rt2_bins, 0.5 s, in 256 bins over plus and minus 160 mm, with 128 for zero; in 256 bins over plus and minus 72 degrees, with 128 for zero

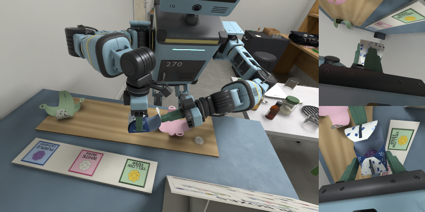R 549 -263 155, 0 -1 -100, 100 0 0, 67. L 550 -176 155, 0 -94 -34, 100 0 1, 0. Base. Camera 923 -263 534, -75 14 -64, 12 99 7

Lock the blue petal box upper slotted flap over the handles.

0 128 128 128 128 128 128 108 128 102 137 128 128 128 254 128 128 128
